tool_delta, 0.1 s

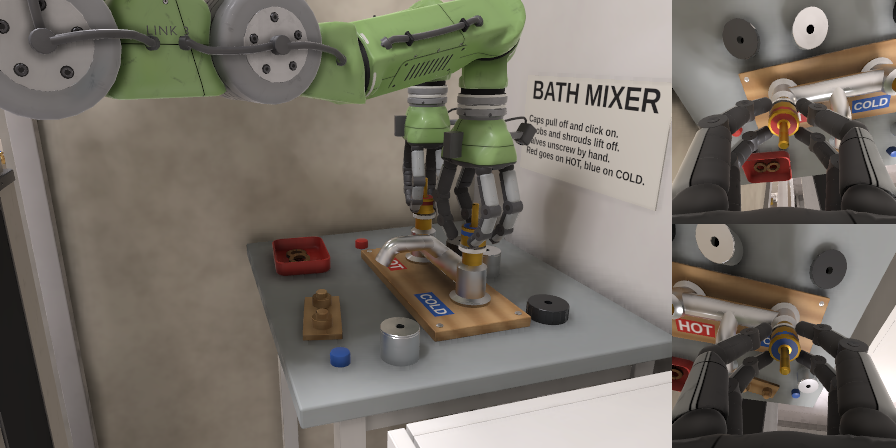R 178 228 669, 0 100 0, 48 0 -88, 24, tips 18 -20 146, 18 20 147, -18 20 147, -18 -20 147. L 137 226 823, 0 100 0, 3 0 -100, 24, tips 18 20 147, 18 -20 146, -18 -20 147, -18 20 147. Base. Camera 341, -1 30 95, 100 2 0

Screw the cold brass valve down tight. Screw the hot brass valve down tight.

R500500500500500489501t500500501i500500500m500500500r500500500 L500500500500500489501t500500500i500499500m500500500r500500500 B500500500
